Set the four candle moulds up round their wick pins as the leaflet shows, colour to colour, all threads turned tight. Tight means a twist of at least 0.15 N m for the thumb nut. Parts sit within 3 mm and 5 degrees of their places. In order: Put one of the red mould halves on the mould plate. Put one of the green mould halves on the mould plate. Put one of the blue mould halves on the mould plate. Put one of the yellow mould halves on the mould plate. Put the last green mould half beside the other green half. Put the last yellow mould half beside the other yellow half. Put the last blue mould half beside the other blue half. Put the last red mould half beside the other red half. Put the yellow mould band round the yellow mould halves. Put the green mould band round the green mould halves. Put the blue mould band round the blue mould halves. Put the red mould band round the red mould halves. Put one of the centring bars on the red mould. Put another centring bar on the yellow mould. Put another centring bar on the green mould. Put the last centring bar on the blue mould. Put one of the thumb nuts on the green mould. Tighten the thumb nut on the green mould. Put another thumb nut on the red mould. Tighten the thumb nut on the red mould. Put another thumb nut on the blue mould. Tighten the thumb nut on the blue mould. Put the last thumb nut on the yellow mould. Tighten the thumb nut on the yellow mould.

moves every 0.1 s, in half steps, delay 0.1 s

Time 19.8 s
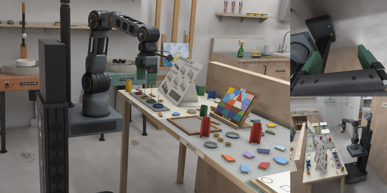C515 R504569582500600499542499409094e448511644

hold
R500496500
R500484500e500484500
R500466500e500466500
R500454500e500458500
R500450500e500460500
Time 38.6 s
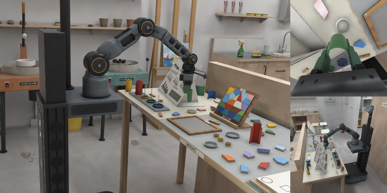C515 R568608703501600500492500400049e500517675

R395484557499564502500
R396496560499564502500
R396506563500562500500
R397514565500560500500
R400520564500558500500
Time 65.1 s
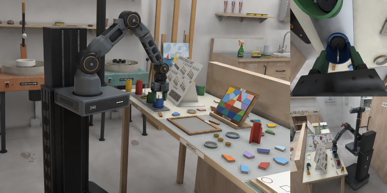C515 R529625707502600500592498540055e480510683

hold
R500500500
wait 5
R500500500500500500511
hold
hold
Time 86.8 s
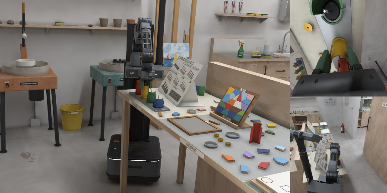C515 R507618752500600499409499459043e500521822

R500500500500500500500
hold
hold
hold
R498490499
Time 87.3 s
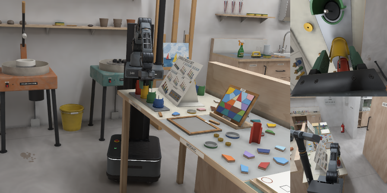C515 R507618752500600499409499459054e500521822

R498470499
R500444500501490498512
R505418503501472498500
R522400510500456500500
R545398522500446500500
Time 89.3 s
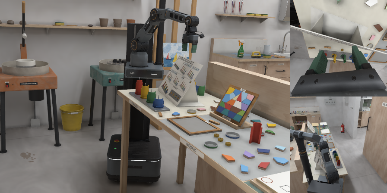C515 R579559783500600500572501430066e524504848

R584550542501438498500
R573568541501438498500
R564580537499438497500
R556592535498438499500
R548602530500438500500
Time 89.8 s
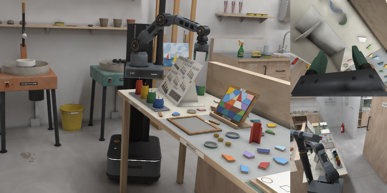C515 R599573793500600500597500478066e537512849

R539608525501438498500
R532616521501438498500
R522612514499444497500
R513606509499452497500
R504586505501462498500
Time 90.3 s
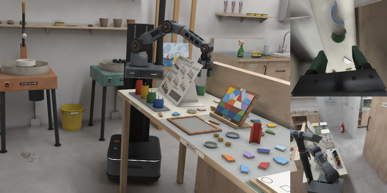C515 R609603800499600500594501535066e547523847

R499558502500474500500
R498534499498486499500
hold
R498502499
hold
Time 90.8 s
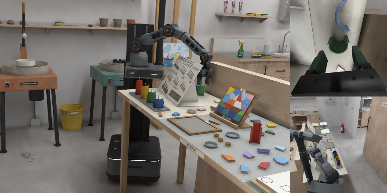C515 R610618800500600500584500555066e550530846

R500500500
R500502500500502500500
R501506498500508500500
R501514498500512500500
R501522498500512500500
R501526498498510499500
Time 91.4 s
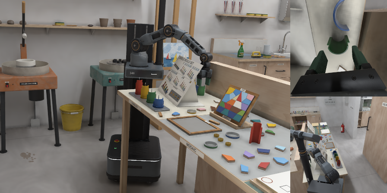C515 R610619800500600500586500551066e550531845

R500524500
R499516502
hold
R500502500
R500500500500500500472
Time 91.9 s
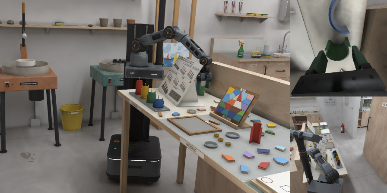C515 R610624800500600499589500547066e551533845

hold
hold
hold
hold
hold
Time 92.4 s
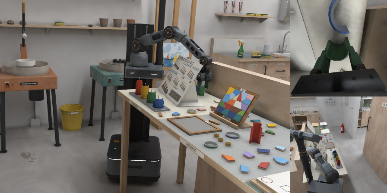C515 R610624800500600499589500547050e551534845

hold
hold
R500480500500502500500
R500456500500506500500
R498428499500520500500
R494406499502534501500
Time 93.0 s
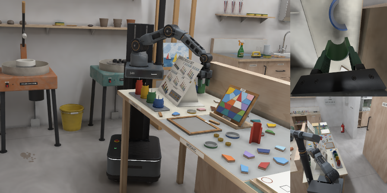C515 R610618800500600499590500543049e550531845

R489388499502544501500
R483382498500548500500
R475376496500554500500
R466378496501556503500
R458384494501558503500
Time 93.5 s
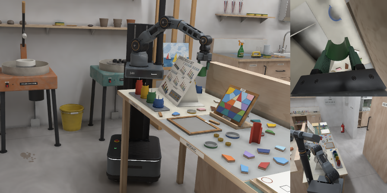C515 R605586799501600499600499498049e542516850

R453386491500560500500
R445388489500560500500
R436392488502562501500
R428402486502564501500
R419410482501564503500
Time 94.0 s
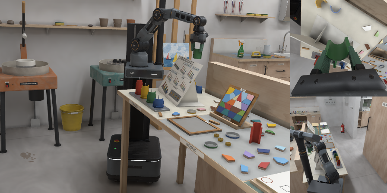C515 R590556797500600500582499443049e530503854

R406428477501562503500
R395450471500562500500
R392490460500562500500
R395528451501562503500
R408558442501562503500
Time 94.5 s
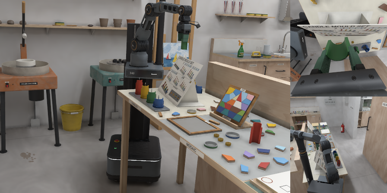C515 R563544789500600500536500407049e515495858

R418574441499564502500
R426582440499564502500
R434584437499564502500
R439588436500562500500
R441592437498560499500
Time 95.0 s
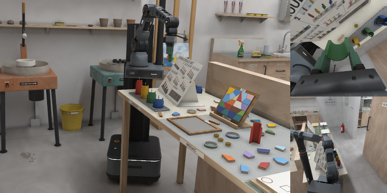C515 R543562774500600501481500402049e510498850

R444592436497560501500
R444594434499558502500
R447594433499556502500
R449596434500554500500
R451594435498552499500
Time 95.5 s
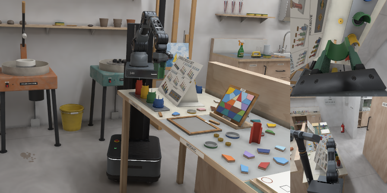C515 R526590755500600501428500431049e508510833

R452596436497548501500
R456590442499534502500
R463580451500520500500
R476562464498510499500
R487546477
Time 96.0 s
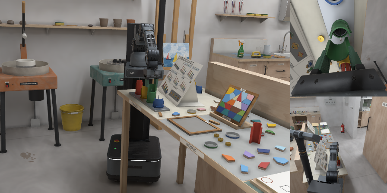C515 R515612740500600501409501458049e504531817

R495522488
R499506497
hold
hold
hold
R502502496499498502500
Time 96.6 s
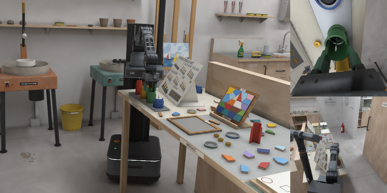C515 R513618737500600500409500459049e503536815

R504504493497498501500
R505504491
R502502492
R503504495
R501508498
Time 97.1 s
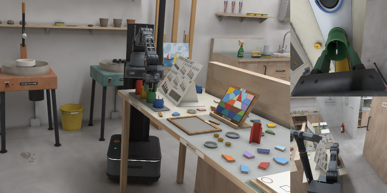C515 R514618736500600499409499458049e504538814

R500510500
R499510502
R499510502
R500510500
hold
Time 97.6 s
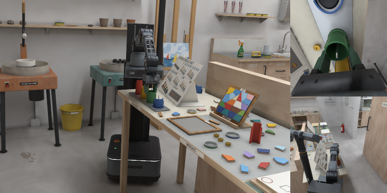C515 R514621736500600499409499458049e504540814

hold
R500504500500500500511
hold
hold
hold
R500500500
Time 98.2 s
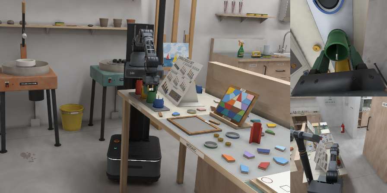C515 R514622736500600499409500458055e504540814

R500486500
R498466499
R501436503501502498500
R508412506501506498500
R524398519500508500500
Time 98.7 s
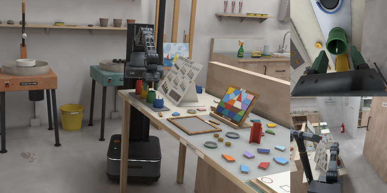C515 R514617736500600499409500458060e503536815

R541398538500508500500
R557406551502510501500
R568418559502512501500
R576430566502512501500
R580436570500512500500
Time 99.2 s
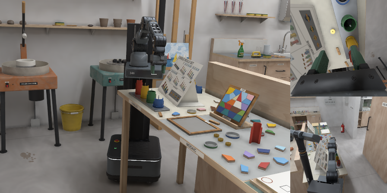C515 R527588746500600499405500467060e508517826

R584444572500512500500
R587448571502512501500
R589452568502512501500
R590452569503512499500
R590454569503512499500
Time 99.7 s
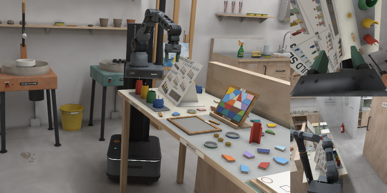C515 R550573766500600499402499479060e515505841

R592458570500512500500
R594466575500514500500
R589476579502514501500
R584488588503512499500
R579504594501512498500
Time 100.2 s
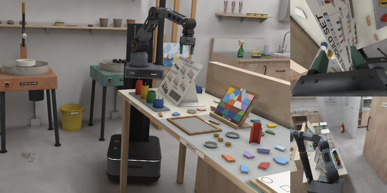C515 R575562786499600499400499491060e523501851

R564526600500512500500
R549542603500512500500
R537558601500512500500
R526568596501512498500
R520578590501512498500
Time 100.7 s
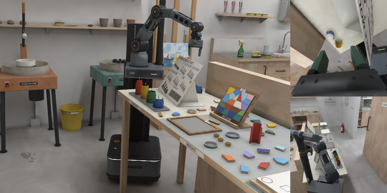C515 R591571813499600499400499503060e527498862

R514584584500512500500
R510594575502510501500
R506602562503510499500
R503602545501508498500
R501594528500506500500
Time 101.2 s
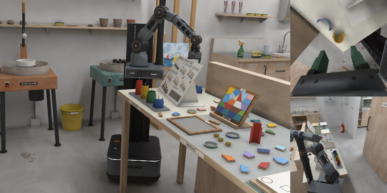C515 R595593834500600500401500513060e533500867

R499576515500506500500
R500552504
R497526501
hold
hold
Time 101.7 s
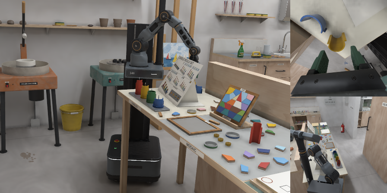C515 R596614839500600500402500518060e540506865

hold
R500500500
R502506501
R504520500
R504530500
R503532499
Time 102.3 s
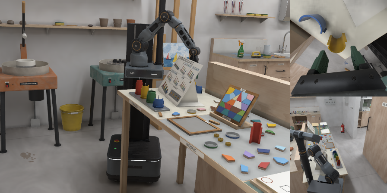C515 R596615839500600500402500518060e542507865

R500526500500502500472
R500512500
R500502500498500499500
hold
hold
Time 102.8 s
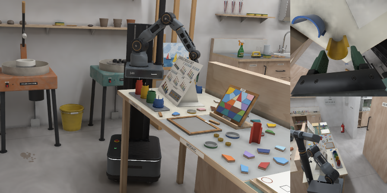C515 R597621839500600500402500518057e544510864

hold
hold
hold
hold
R500480500
R500456500
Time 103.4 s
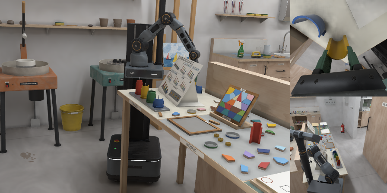C515 R597621839500600499402500518043e544510864

R491430504502500501500
R479410509
R458398519
R438398526
R422408527499496502500
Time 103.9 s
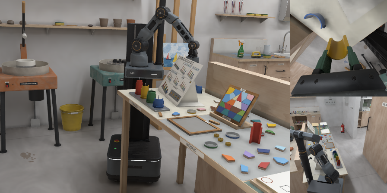C515 R592601841501600500402501518043e532498870

R411414523499492502500
R401424515502490501500
R395432505502488501500
R389442491501484503500
R386450476501484503500
